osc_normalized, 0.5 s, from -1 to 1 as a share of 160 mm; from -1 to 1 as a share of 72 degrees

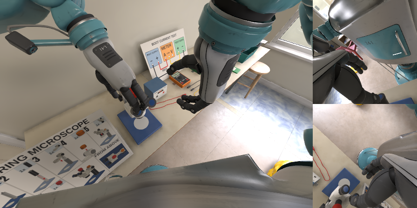R 302 -93 429, 60 37 -70, -60 -36 -71, 59, tips 15 10 124, 21 83 126, 4 84 126. L 308 41 387, 0 1 -100, 70 72 0, 66, tips 15 -6 124, 21 -87 126, 4 -87 126. Base. Camera 133 -12 611, 56 -9 -82, -16 -99 0

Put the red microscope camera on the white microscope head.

done
